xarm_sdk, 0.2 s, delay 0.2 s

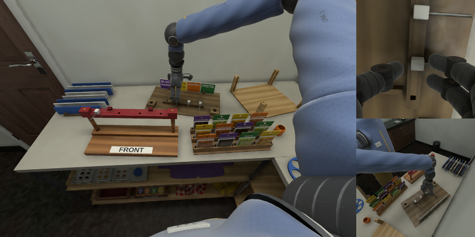R 801 -247 65, 1 -1 -100, -88 48 -1, 31, tips 0 -27 177, 15 26 178, -15 26 178. Base. Camera 132 -30 635, 64 -21 -74, -32 -95 0
arm.set_servo_cartesian([800.7, -246.8, 65.0, -179.4, -0.4, -118.9])
arm.set_gripper_position(173)
arm.move_thumb(0.0, -27.5, 176.8)
arm.move_index(15.2, 26.0, 177.9)
arm.move_middle(-15.2, 25.9, 178.3)
base.move(0.0, 0.0, 0.0)

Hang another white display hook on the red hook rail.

arm.set_servo_cartesian([800.4, -248.0, 49.8, -179.4, -0.4, -118.9])
arm.set_gripper_position(174)
arm.move_thumb(0.0, -27.7, 177.1)
arm.move_index(15.2, 26.6, 177.7)
arm.move_middle(-15.2, 26.5, 178.0)
